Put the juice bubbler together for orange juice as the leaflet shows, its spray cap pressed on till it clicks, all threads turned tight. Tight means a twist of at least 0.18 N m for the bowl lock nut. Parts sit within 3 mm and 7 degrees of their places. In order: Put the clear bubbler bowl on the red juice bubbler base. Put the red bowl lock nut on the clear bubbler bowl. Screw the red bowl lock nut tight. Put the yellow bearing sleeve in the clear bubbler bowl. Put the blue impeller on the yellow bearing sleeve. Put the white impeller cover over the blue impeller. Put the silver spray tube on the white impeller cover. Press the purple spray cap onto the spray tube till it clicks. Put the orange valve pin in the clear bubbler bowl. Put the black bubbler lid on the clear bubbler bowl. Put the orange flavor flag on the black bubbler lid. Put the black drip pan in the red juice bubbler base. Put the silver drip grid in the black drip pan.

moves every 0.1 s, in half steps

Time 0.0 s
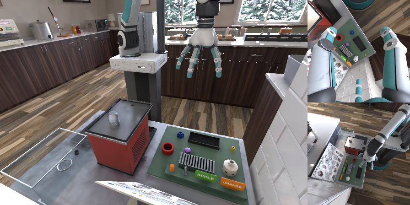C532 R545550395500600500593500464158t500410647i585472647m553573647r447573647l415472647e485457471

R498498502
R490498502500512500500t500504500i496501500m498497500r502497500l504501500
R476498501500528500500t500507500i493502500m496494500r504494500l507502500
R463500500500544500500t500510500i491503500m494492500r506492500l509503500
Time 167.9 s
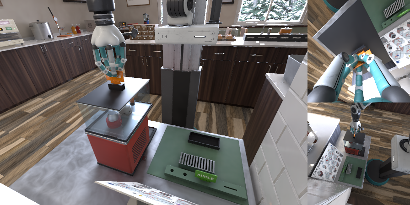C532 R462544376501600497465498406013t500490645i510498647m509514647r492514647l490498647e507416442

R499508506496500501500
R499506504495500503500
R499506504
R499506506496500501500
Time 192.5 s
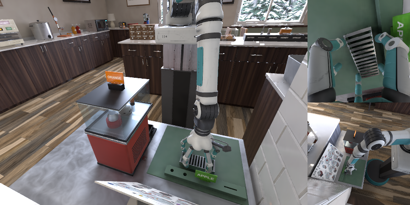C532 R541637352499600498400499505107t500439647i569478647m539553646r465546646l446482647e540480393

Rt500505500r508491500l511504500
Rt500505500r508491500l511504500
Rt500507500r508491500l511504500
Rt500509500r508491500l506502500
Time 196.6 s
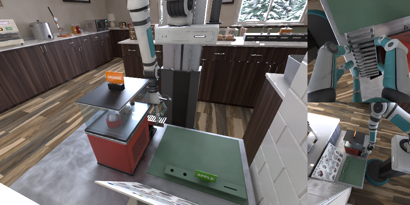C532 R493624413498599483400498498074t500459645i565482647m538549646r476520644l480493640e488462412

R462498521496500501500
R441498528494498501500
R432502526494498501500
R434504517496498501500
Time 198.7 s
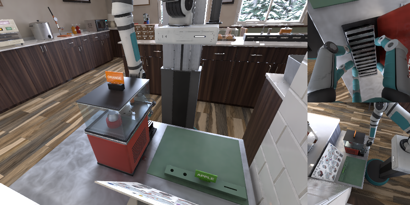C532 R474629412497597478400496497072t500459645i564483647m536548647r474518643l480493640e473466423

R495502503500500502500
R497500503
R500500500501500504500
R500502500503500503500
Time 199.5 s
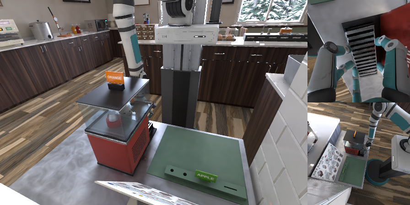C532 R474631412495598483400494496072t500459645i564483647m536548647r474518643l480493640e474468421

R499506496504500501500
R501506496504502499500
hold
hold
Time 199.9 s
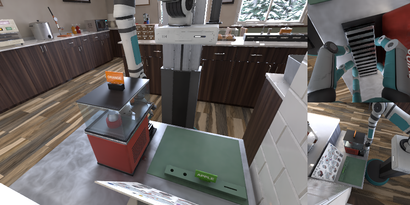C532 R474632412496599486400495496072t500459645i564483647m536548647r474518643l480493640e476469419

R498500498
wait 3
R500498498t500503500i485501501m491491500r507499499l495499503
R500496498t500486503i496498501m499501501r495515505l475492508
Rt500470502i509494500m508513500r480536505l453485507
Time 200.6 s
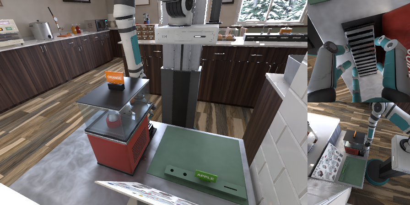C532 R474632411495599486400495496082t500452647i564483648m537549648r470523646l465489647e476469419

Rt500465500i513492499m511517499r475543502l451484502
Rt500471498i513493498m510516498r478539496
Rt500486499i506497499m505508499r491528495
Rr501510499
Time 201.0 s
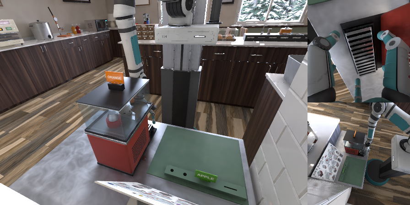C532 R474632411495599485400495497150t500418647i577475647m547566646r448570645l424476647e476468419

Rt500501500r504500501
Rt500501500r503495501
hold
Rr501498500
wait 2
R500498502
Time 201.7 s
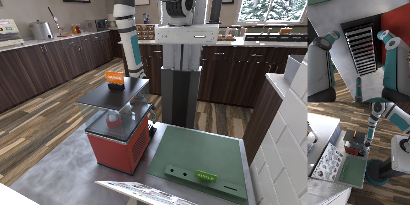C532 R474632411495599485400495497146t500419647i577475647m548566647r452565646l423475646e476468419

R501490504497500503500
R502482508493500504500
R505476513490500502500
R509474521492500502500
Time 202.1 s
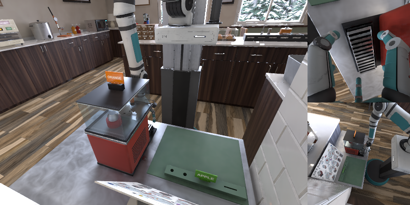C532 R474629412493598481400493497146t500419647i577475647m548566647r452565646l423475646e475466421

R520474532
R535476535498500500500
R555478518
R571478496
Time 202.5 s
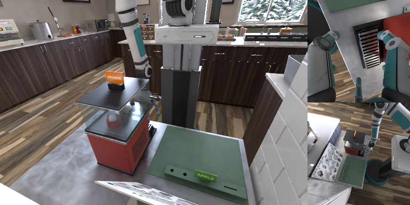C532 R482624418493597479400492497146t500419647i577475647m548566647r452565646l423475646e476462421

R580478482
R582480480
R580480480
R578480480
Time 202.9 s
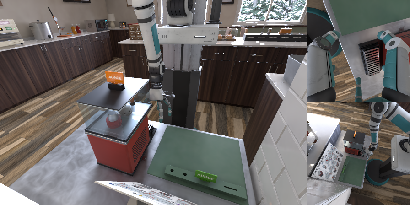C532 R499620413493598479400492497146t500419647i577475647m548566647r452565646l423475646e494459410

R578480480
R576480481
R560484484
R541488491
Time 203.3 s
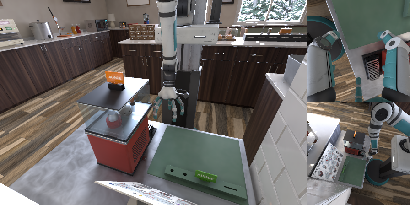C532 R514616408492598479400492498146t500419647i577475647m548566647r452565646l423475646e514455403

R520494498
hold
hold
R498498500
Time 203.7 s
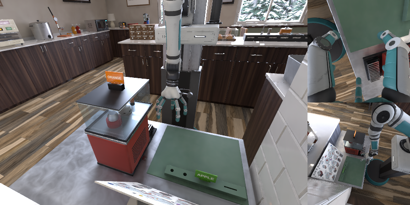C532 R517615408493598479400492497146t500419647i577475647m548566647r452565646l423475646e517454402

hold
hold
hold
R479504505
R457510510500502500500
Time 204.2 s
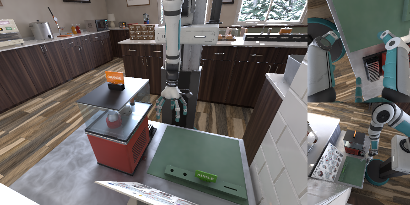C532 R516616408493598479400492497146t500419647i577475647m548566647r452565646l423475646e515455403

R433516513502504500500
R418520517504506499500
R412522520503506497500
R414522526502506498500
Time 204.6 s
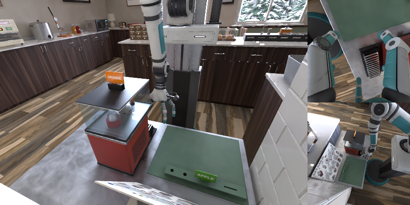C532 R499620411493598481400493501146t500419647i577475647m548566647r452565646l423475646e495458409

R415522531502506500500
R420522535504506499500
R430518524
R445516512502504500500
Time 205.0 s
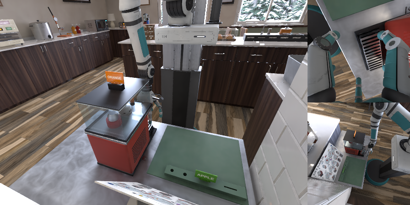C532 R482625417494598483400495504146t500419647i577475647m548566647r452565646l423475646e478462420

R461514492
R476512477
R486508472
R490506474
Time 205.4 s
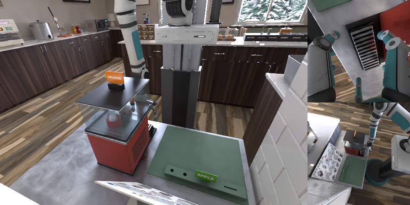C532 R476628414494599484400495505146t500419647i577475647m548566647r452565646l423475646e476464421

R495504485
hold
hold
hold
hold
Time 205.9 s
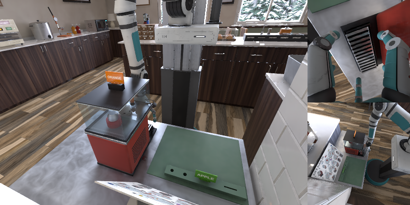C532 R475629412494599484400495505146t500419647i577475647m548566647r452565646l423475646e477465420

R500506502502500500500
R500514502506500499500
R500518502506500499500
R502518502505500497500t500502500i498500500m499498500r502498500l502501500
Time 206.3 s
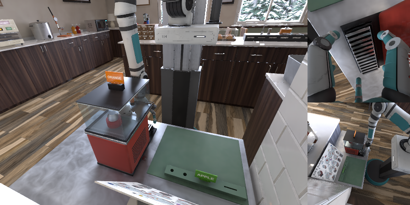C532 R475631412495599487400495505146t500419647i577475647m548566647r452565646l423475646e477467419

R503516503505500497500t500505500i495501500m497496500r504495500l505502500
R500514502506500499500t500508500m497496500l505502500
R500510502t500503500i495502500m497496500r503495500l505501500
Rt500502500i495502500m497496500r503496500l505501500
